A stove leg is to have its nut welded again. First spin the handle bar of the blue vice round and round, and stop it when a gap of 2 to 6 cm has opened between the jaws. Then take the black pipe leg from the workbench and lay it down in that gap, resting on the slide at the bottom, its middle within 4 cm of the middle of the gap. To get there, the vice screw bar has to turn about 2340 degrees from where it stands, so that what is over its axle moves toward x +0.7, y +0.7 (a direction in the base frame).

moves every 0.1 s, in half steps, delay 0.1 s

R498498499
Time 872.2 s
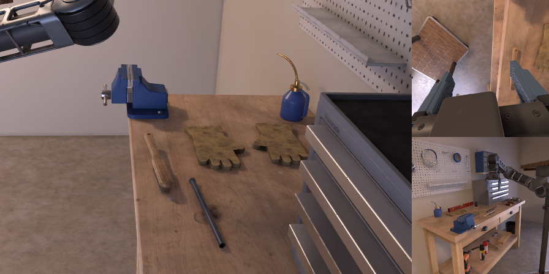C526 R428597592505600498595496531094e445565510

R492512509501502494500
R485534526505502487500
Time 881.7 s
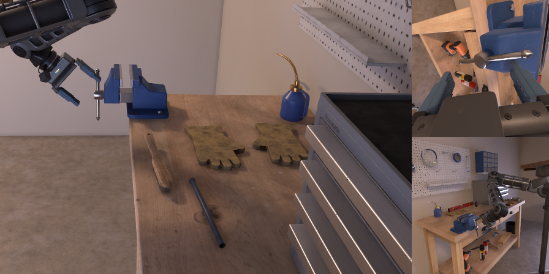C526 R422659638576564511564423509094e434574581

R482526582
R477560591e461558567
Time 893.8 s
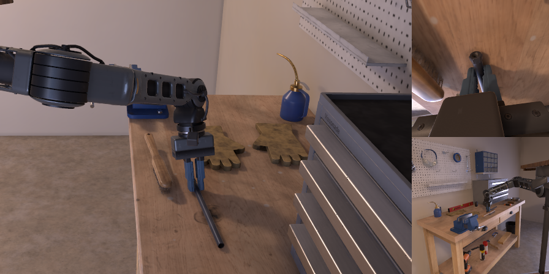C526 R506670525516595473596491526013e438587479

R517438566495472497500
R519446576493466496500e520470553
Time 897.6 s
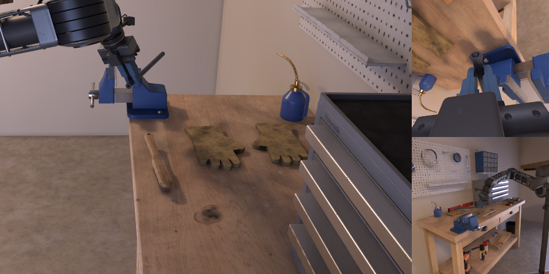C526 R459635606537589527409529528013e443565502

R470498540495464497500
R473500538495466497500
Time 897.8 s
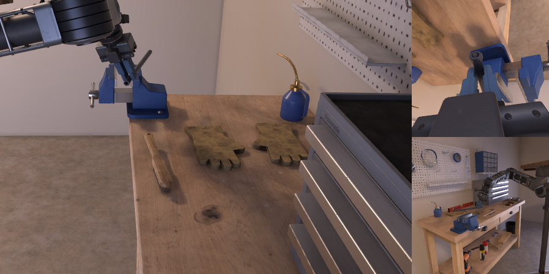C526 R456635611533589530406530514013e444565505

R478504534495470497500
R482504527497474498500
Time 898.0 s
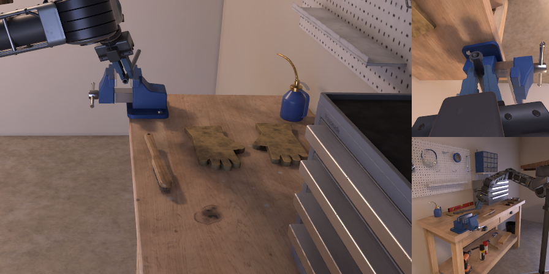C526 R454635615530590531405531502013e445565508

R486504520498480499500
R489502515498484499500e503502511
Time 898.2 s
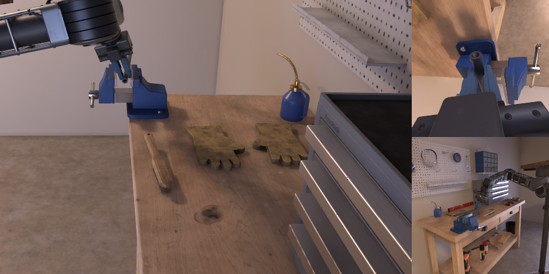C526 R452636618527590533406532491013e446567511

R493500508500490500500e500498507
Re499498502
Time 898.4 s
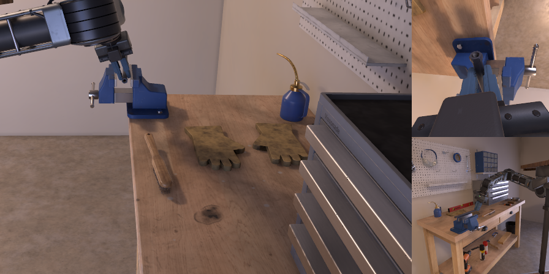C526 R451637619527591533406532488013e446567512

hold
hold
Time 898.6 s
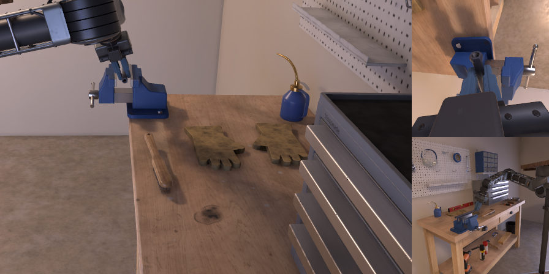C526 R451637619526591534406532487013e446566512

R496516502500500500500
R494540506
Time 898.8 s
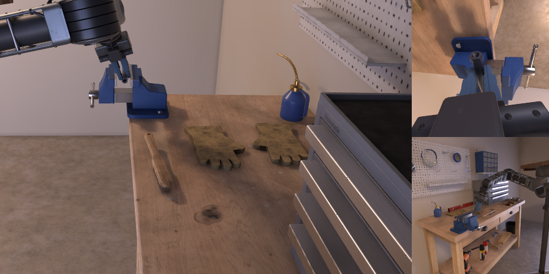C526 R451637619526591534406532487013e446566512

R494558510500498500500
R494560510
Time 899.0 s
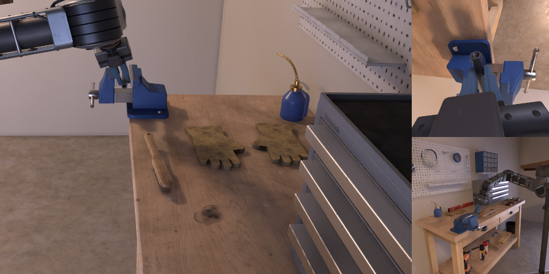C526 R451645621526591533406532486013e448571515

R495554509
R494546506
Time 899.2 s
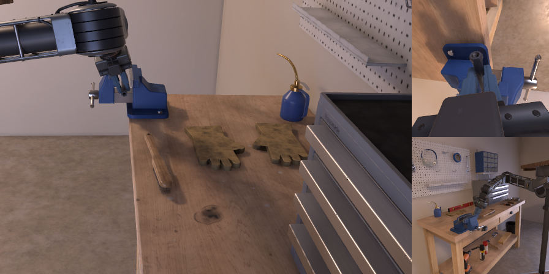C526 R451651622525591533406531486013e449576517

R495532504
R496524502
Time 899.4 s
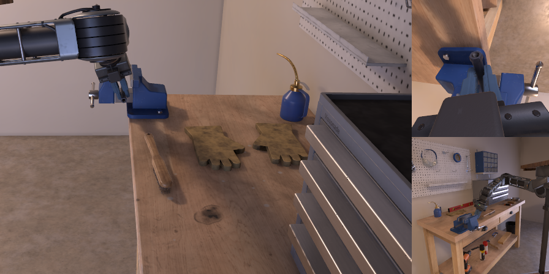C526 R450655622525591533406531486013e449577517

hold
hold
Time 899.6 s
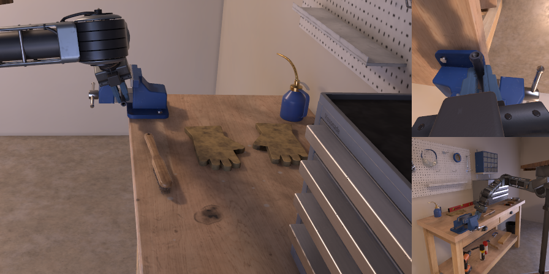C526 R450657623526591534406532486013e450579518

R498498499
hold
R498500499500500500522
hold
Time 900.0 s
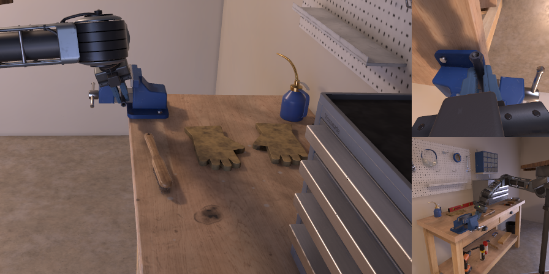C526 R450657623526591534406532486013e450580518

hold
hold
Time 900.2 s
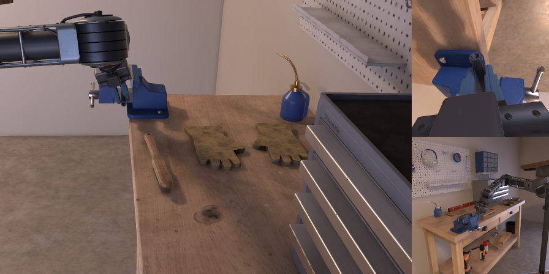C526 R450657622525591534406532486021e450580518

hold
hold
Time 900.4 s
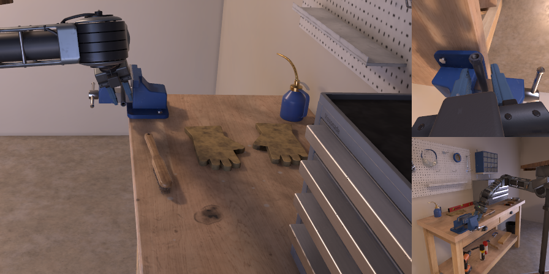C526 R450657623525591534406532486035e450580518

R497492498
R493476489
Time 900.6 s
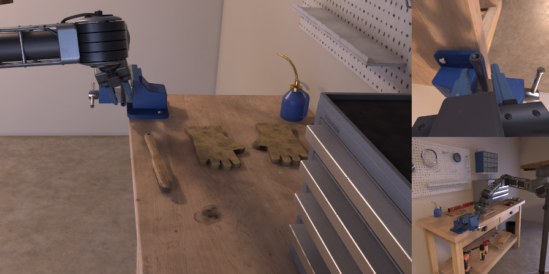C526 R450657622525591534406532486035e450580518

R490456478500500500540e490464481
R485434466500500500540
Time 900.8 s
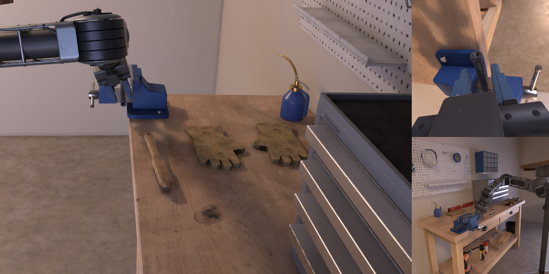C526 R449654621525591534406532486035e450579517

R480418458500500500540
R478418457500498500540
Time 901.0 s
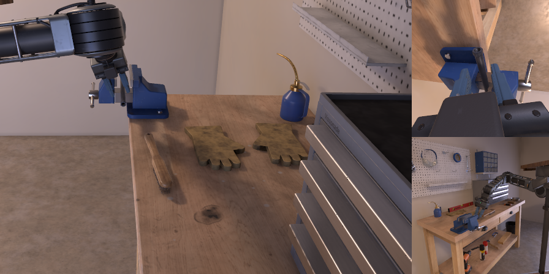C526 R448647618526591534406532486035e448574514

R479422460500498500540
R482432464500500500540e483474458
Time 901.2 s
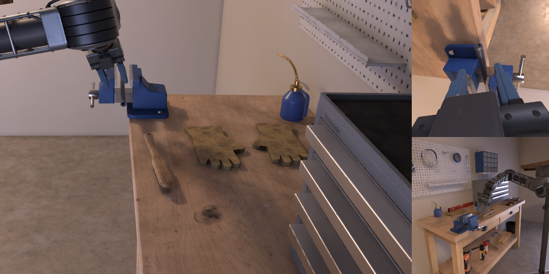C526 R445639613525591534406532486050e446568508

R485444470500500500540e491498467
R492466482e498510483
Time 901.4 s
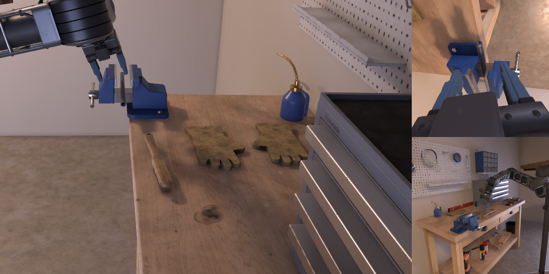C526 R444632610526590534406532486068e443565504

hold
hold
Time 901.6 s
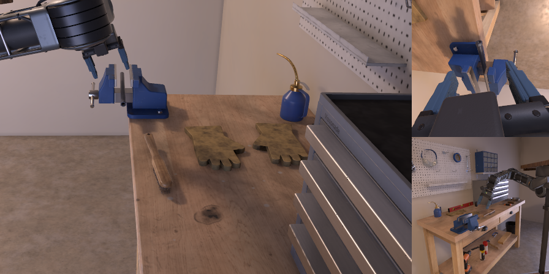C526 R443630609525591534406532486086e443566501

hold
hold
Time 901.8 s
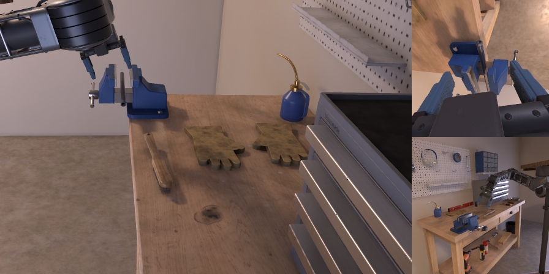C526 R443630609525591534406532486094e443566501

hold
hold
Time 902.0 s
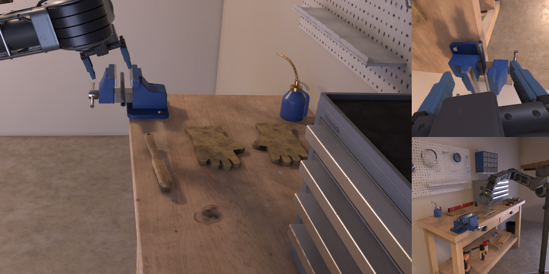C526 R443630609525591534406532486094e443566501

hold
hold
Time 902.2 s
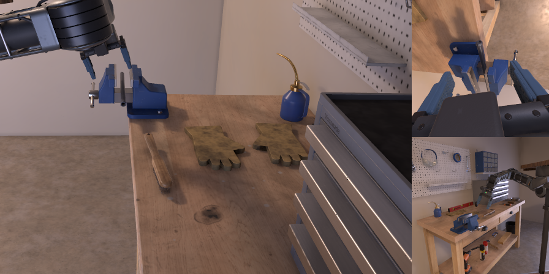C526 R443630609525591534406532486094e443566501

hold
hold
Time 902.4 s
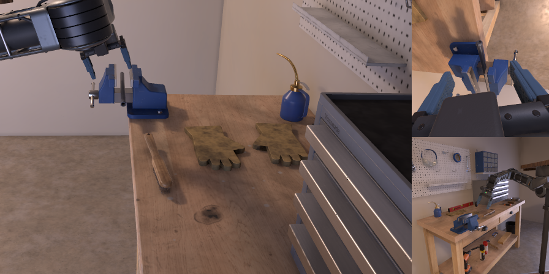C526 R443630609525591534406532486094e443566501

done
